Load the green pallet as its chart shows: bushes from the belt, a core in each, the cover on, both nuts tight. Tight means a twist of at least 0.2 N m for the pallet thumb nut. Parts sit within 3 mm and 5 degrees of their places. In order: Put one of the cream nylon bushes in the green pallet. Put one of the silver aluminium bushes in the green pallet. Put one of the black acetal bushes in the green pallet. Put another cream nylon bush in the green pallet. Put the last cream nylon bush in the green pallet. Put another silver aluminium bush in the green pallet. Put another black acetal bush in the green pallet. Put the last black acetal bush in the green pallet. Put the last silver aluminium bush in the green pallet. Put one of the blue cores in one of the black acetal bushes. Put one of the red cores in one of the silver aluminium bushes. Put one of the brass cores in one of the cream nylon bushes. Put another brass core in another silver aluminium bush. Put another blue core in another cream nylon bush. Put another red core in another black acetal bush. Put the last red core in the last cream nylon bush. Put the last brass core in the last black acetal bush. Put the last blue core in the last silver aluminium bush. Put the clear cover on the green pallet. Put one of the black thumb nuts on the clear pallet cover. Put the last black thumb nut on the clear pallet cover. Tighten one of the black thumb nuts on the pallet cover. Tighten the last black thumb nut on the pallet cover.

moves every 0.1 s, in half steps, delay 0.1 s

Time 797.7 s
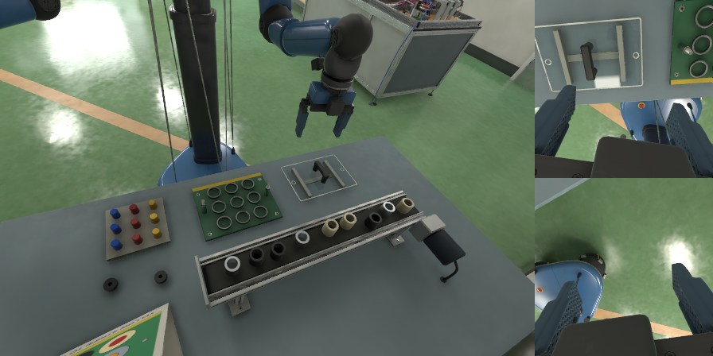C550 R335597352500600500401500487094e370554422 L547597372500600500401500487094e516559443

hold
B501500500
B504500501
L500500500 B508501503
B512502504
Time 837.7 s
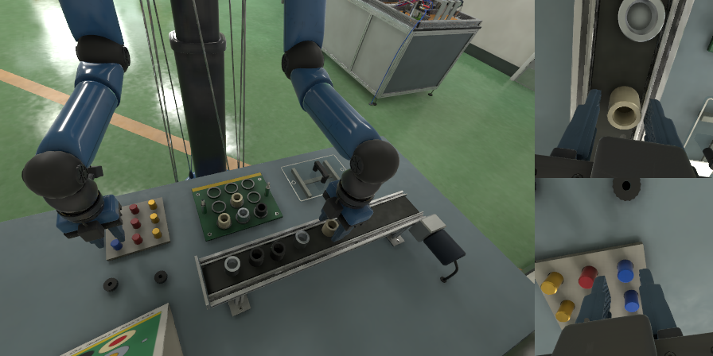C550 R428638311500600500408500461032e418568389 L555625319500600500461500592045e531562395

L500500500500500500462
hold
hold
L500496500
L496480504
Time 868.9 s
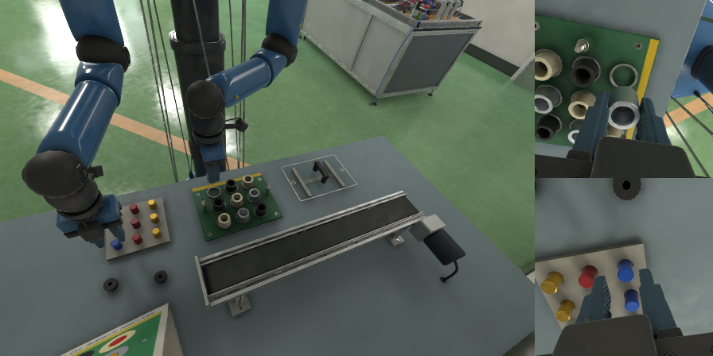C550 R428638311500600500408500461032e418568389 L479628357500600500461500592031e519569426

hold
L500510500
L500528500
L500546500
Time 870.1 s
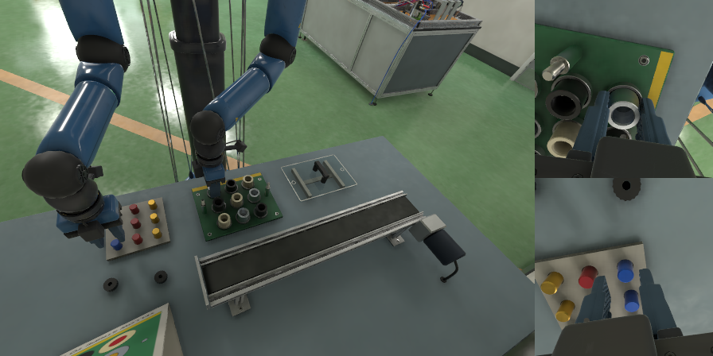C550 R428638311500600500408500461032e418568389 L479645356500600500461500592031e518569424

L500500500500500500516
hold
hold
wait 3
R500502500 L500496500
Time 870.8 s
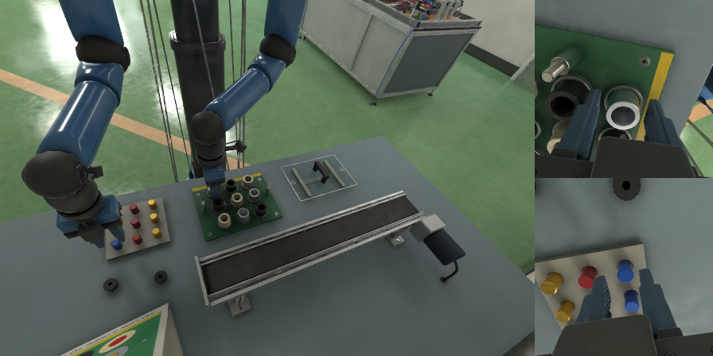C550 R428638311500600500408500461032e418568389 L479646356500600500461500592047e518569424

R498516502 L500482500
R496530504498500498500 L500466500
R496530504 L500460500
R498524502500500500500 L500464500
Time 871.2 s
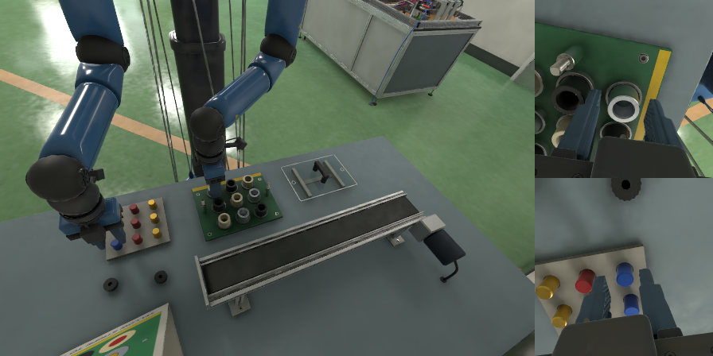C550 R427643311501600500408500461032e418568390 L479640356500600500461500592047e518569425

L500480500
L500494500
R500500500
hold
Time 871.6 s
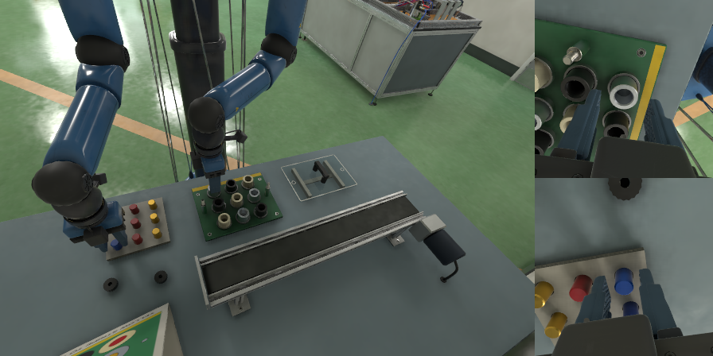C550 R427645311500600500408500461032e418568389 L479637356500600500461500592047e518569425

R500500500500500500468
hold
hold
hold
hold
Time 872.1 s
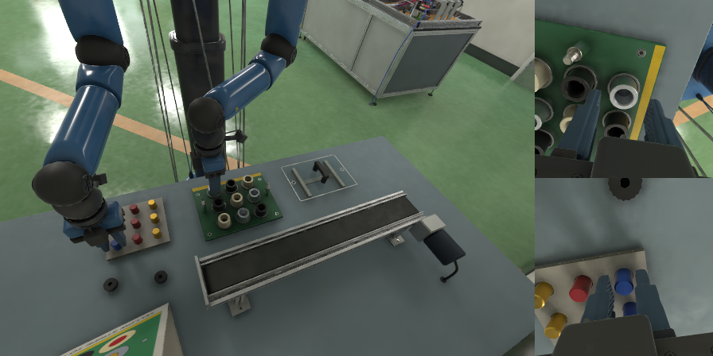C550 R427645311500600500408500461018e418568389 L479637356500600500461500592047e518569425

hold
R500496502 L504498502500498500500
R502476502 L522496507500488500500
R510458504 L542494513500478500500
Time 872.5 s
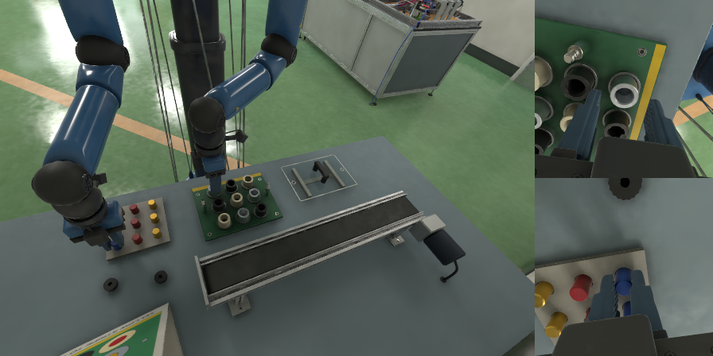C550 R427643312500600500408500461017e418568390 L481637357500600500458500591047e519569426

R536450513 L556490517500470500500
R563454522 L562488518500466500500
R583466530 L567488520500464500500
R591476532 L566490518500464498500
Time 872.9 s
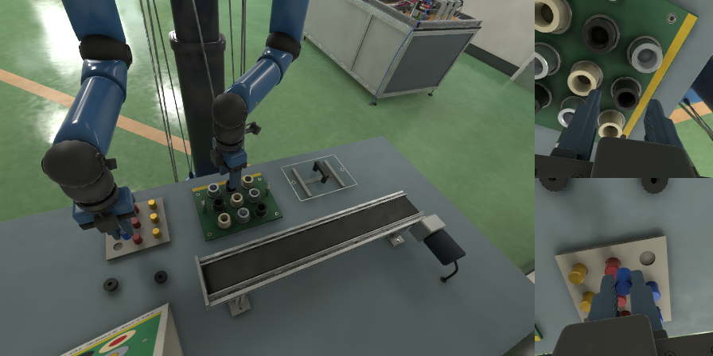C550 R442633317500600499408500461017e418569393 L496634361500600500434499575047e523569435

R595482534 L566490518500464498500
R595484534 L564490518500466500500
R595484534 L564492518500466500500
R595482534 L566492518500464498500
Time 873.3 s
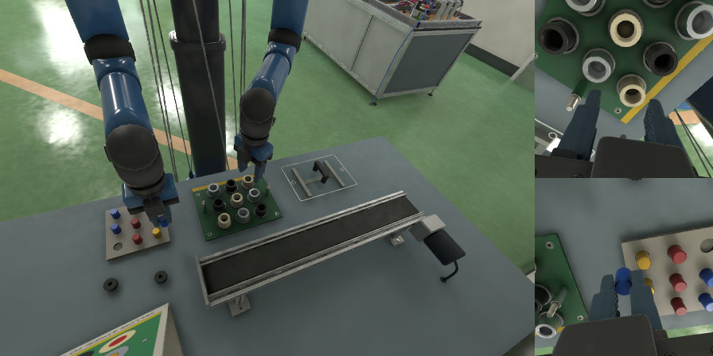C550 R463629324500600499408500461017e421569393 L511632365499600500416499555047e523568443

R597484533 L566492518500464498500
R597490533 L566492518500464498500
R597494533 L566494518500464498500
R597496533 L566494518500466498500
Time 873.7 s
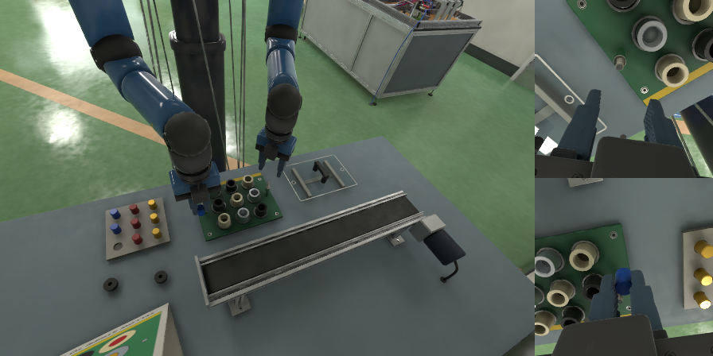C550 R481627331500600499408500461017e427568389 L524630369500600500405500533047e519567448

R597498533 L566494518500466500500
R597500533 L566492518500464500500
R597500533 L566492518500464498500
R593498532 L566494518500464498500
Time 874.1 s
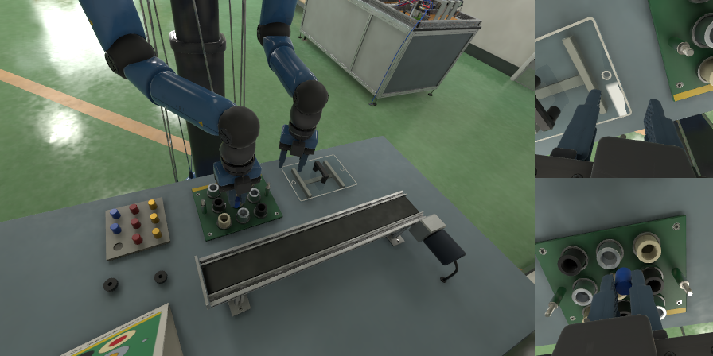C550 R503627338500600500408500461017e438565385 L539629373499600500400499506047e514566449

R573498524 L566494518500466498500
R550498517 L566492518502466498500
R524500509 L566492516502464498500
L564492516500464498500
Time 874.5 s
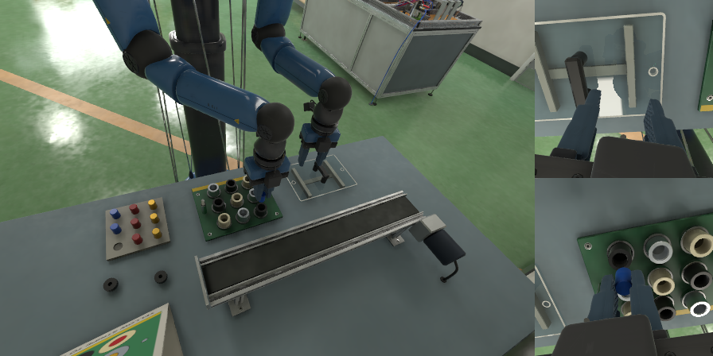C550 R515627342500600500408500461017e446562383 L555627377500600500403500475047e510567444

L556494517500470500500
L546496513500476500500
L526498507502486498500
L508498502
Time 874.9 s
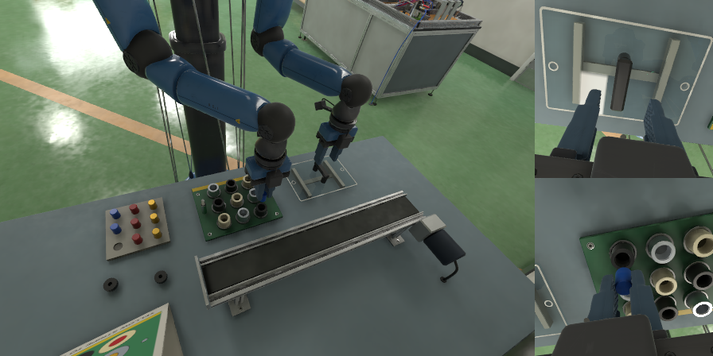C550 R515627342500600500408500461017e446562383 L563627380500600500408500461047e511568440

hold
hold
R502520500
R502540500
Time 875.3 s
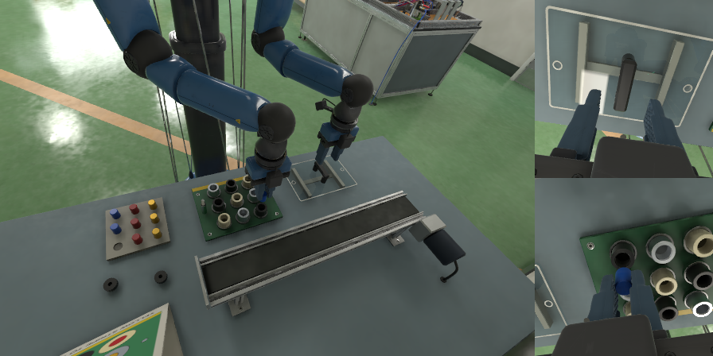C550 R515629342500600500408500461017e446562382 L563626380500600501408500461047e511568440

R502542500
R502536500
R500530500
R500524500
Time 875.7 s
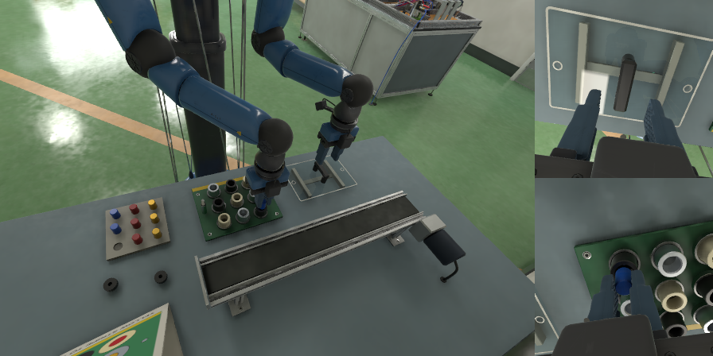C550 R515638342500600500408500461017e447561382 L563627379500600501408501461047e511568440

R500520500
R498518500
R498512500
R500504500
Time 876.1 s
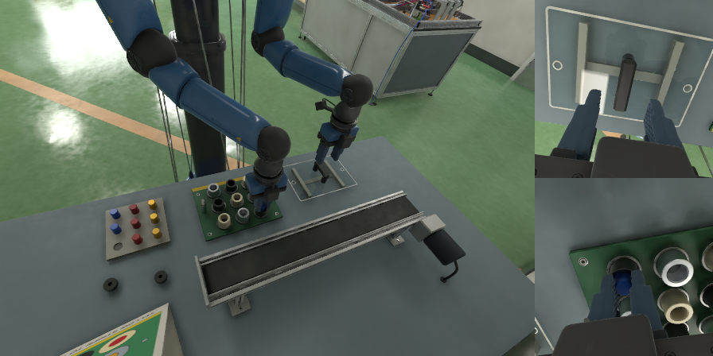C550 R515641342500600500408500461017e448561381 L563627379500600501408501461047e511568440

hold
hold
R500500500500500500515
hold
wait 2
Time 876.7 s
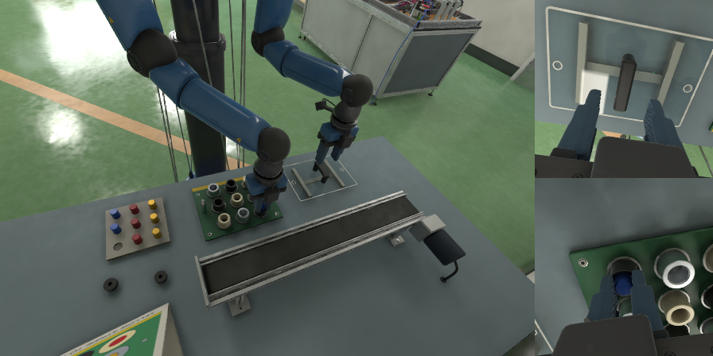C550 R515641342500600500408500461032e448561381 L563627379500600501408501461047e511568440

R498496500
R496480500
R488464496
R460464487
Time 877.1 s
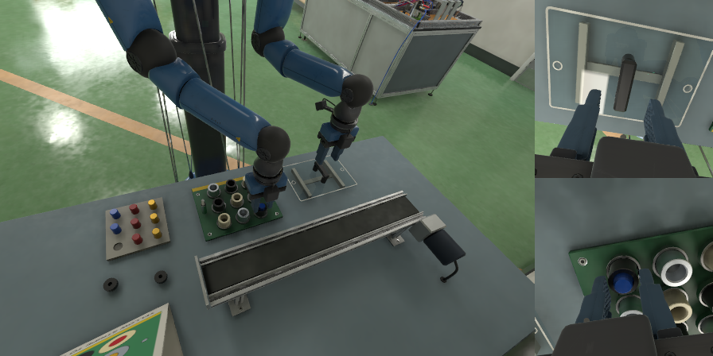C550 R514637342500600500408500461032e446562382 L563627379500600501408500461047e511568440

R431472476
R413484470
R407492468
R403498469
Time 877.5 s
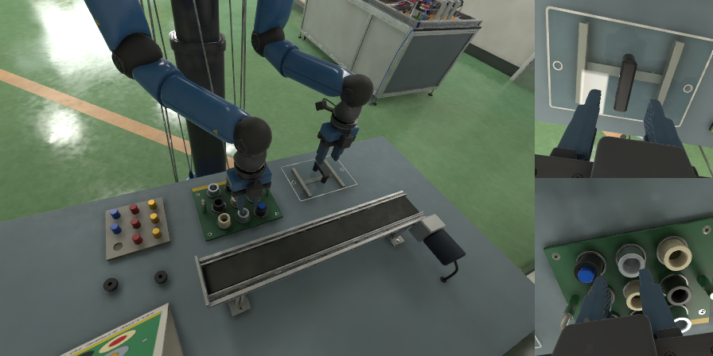C550 R499633336501600500408501461032e434566386 L563627380500600501408500461047e511568440

R405498466
R405500466
R407502468
R405506468
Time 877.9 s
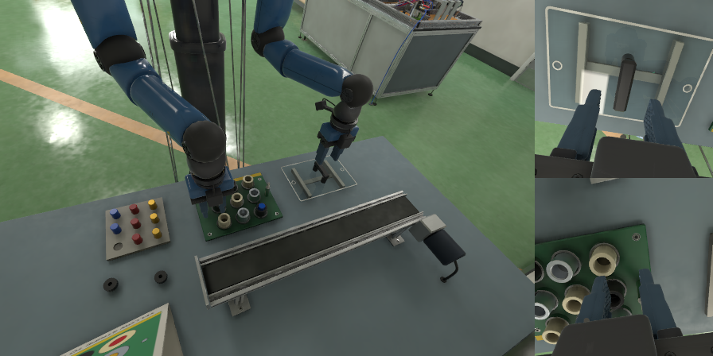C550 R476633328501600500408501461032e424568390 L563627379500600501408500461047e511568440

R405508466
R405512466
R407516466
R409518468
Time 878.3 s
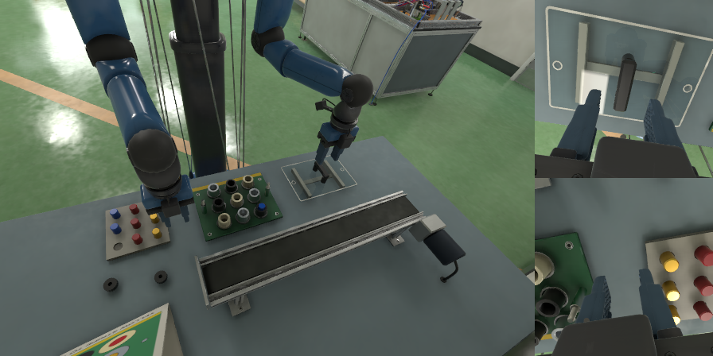C550 R457635322501600500408501461032e420569393 L563627379500600501408500461047e511568440

R413516468
R429512474
R450508483
R474504491
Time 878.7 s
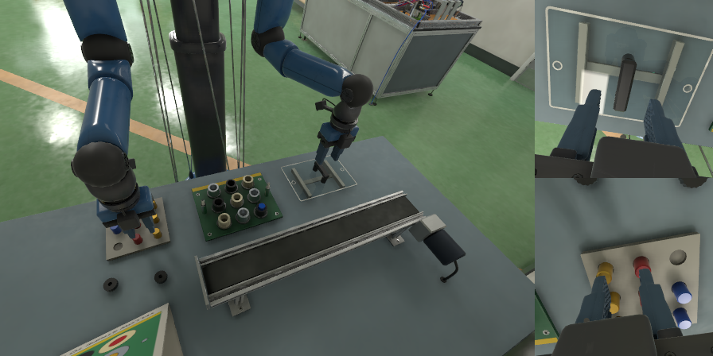C550 R439638316501600500408501461032e418569393 L563627379500600501408501461047e511568440

hold
hold
hold
hold
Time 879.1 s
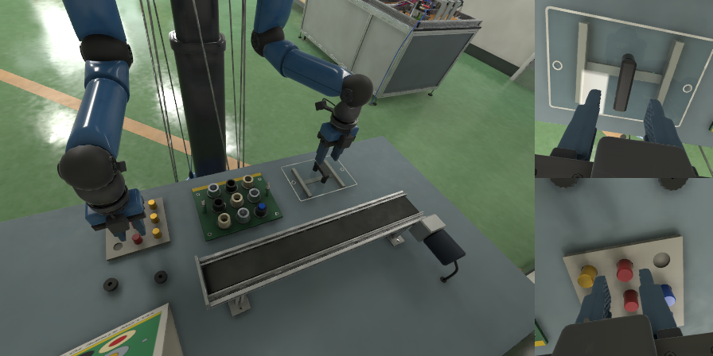C550 R438638316500600500408500461032e418569392 L563627379500600501408501461047e511568440

R498516500
R498532502
R498532502
R500522500
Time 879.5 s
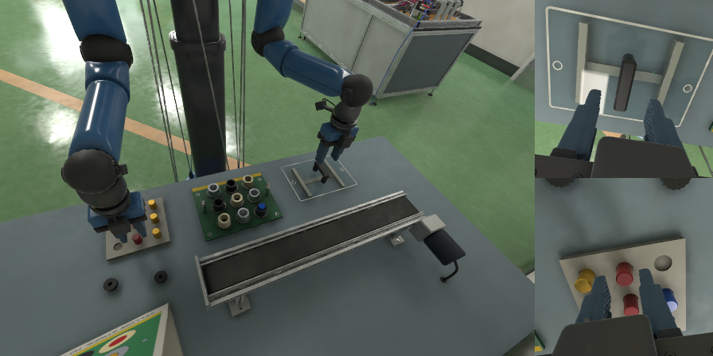C550 R438643316500600500408500461032e419569392 L563627379500600501408501461047e511568440

R500512500
hold
hold
hold
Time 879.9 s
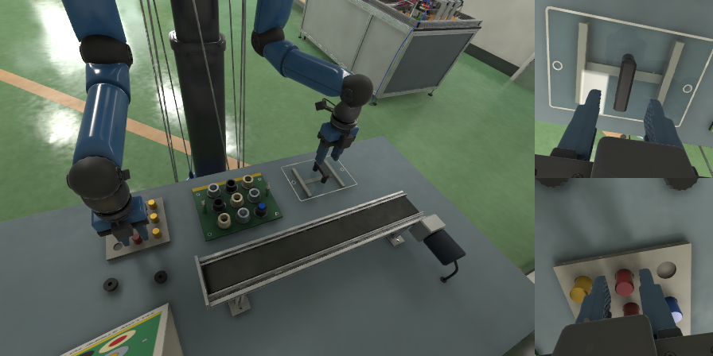C550 R438645316500600500408500461032e419568391 L563627379500600501408501461047e511568440

R500498502500500500468
hold
R500500500
hold
hold
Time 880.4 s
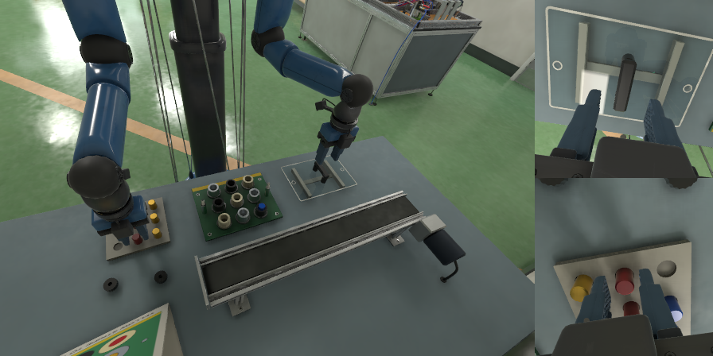C550 R438645316500600500408500461022e419568392 L563627379500600501408501461047e511568440

hold
hold
hold
R500488500
R504468502
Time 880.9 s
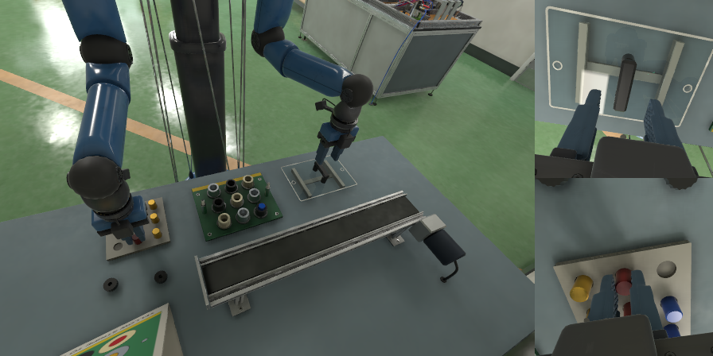C550 R438644316500600500408500461017e419568392 L563627379500600501408501461047e511568440

R520454507
R546450517
R571456524
R585468528
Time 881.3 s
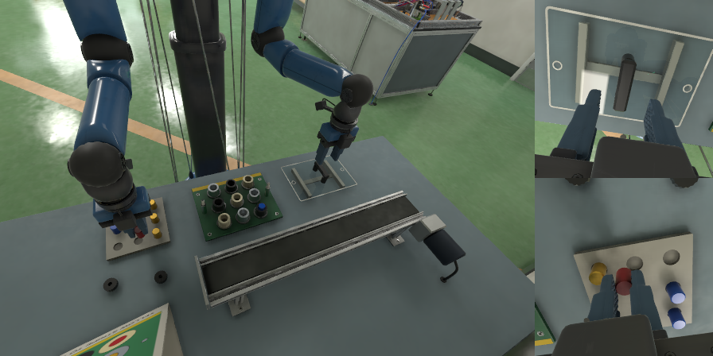C550 R447634319500600499408500461017e419569394 L563626380500600501408501461047e511568440

R591476530
R593478530
R593480530
R593482530
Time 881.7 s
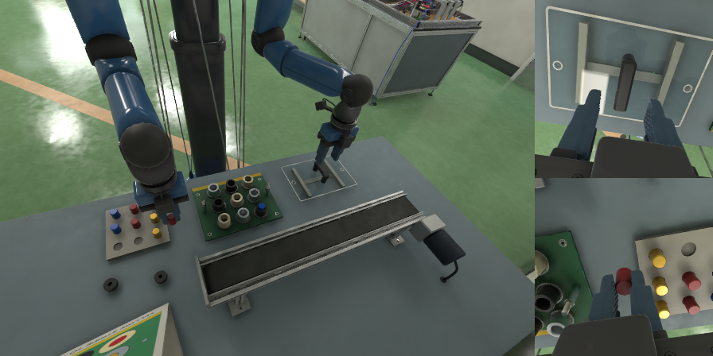C550 R467629325500600499408500461017e422568392 L563627379500600501408501461047e511568440

R595488532
R595492532
R595496532
R593500530
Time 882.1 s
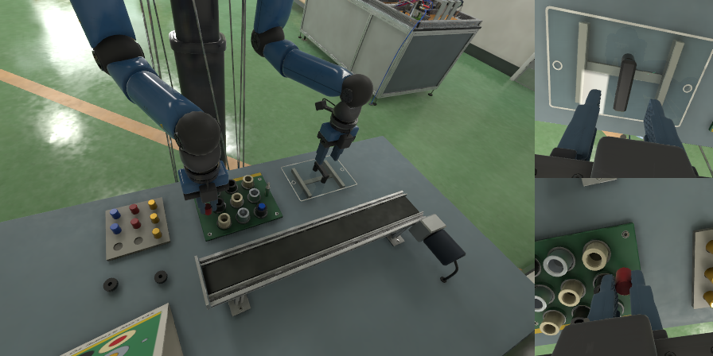C550 R485627332500600500408500461017e430567387 L563627379500600501408501461047e511568440

R581500526
R560498518
R536498511
R516500506
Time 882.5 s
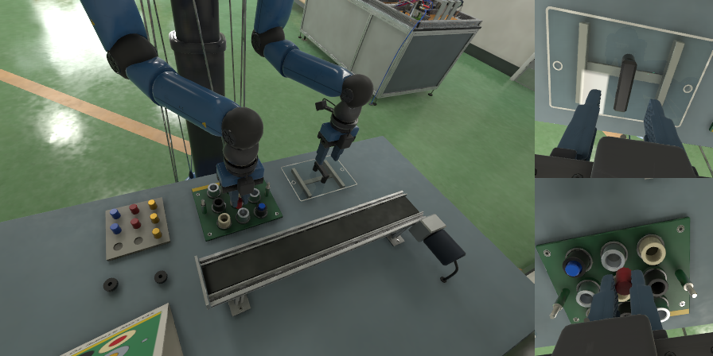C550 R502627337500600500408500461017e438565384 L563627379500600501408501461047e511568440

hold
hold
hold
R500518498
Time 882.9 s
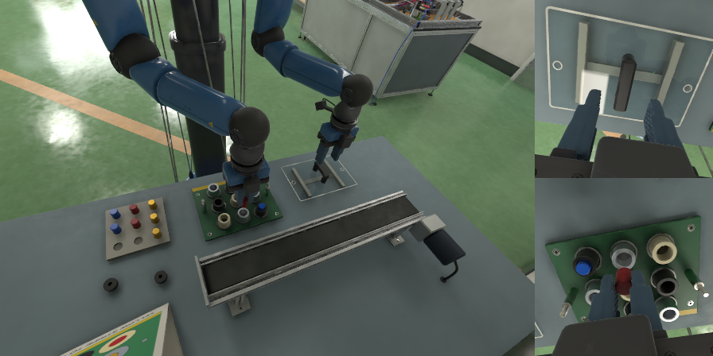C550 R502627337500600500408500461017e438565384 L563626379500600501408501461047e511568440

R502538498
R500544498
R500538498
R500530500
